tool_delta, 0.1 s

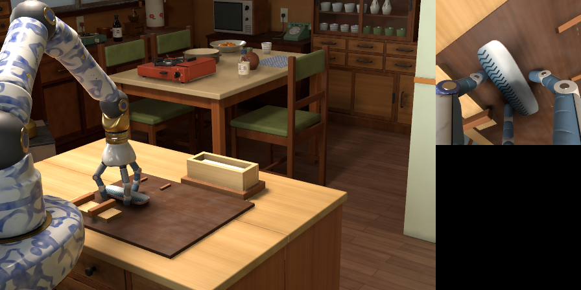R -278 667 1559, 0 100 -1, 99 0 -12, 80, tips 0 -48 146, 41 24 146, -41 24 147. Base. Camera 696, -1 33 95, 100 3 0

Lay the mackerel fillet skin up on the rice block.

R500500500500500500478t500512500i490494500m510494500 B500500500
